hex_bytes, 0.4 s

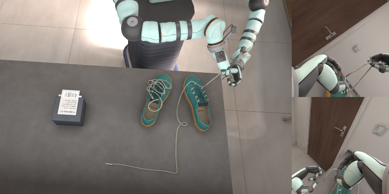R 373 809 463, 38 92 1, 13 -5 -99, 0, tips 15 33 91, 16 43 92, 5 38 53. L 412 893 471, -90 -24 -37, -38 -1 92, 7, tips 15 -25 90, 15 -54 92, 6 -36 62. Base. Camera 1014, 6 92 39, 100 -6 0

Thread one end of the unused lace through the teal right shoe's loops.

800800800800800800FED8008008008008008008008008007F88108AF7DF80B80FE76800800800800800800800800800800800800
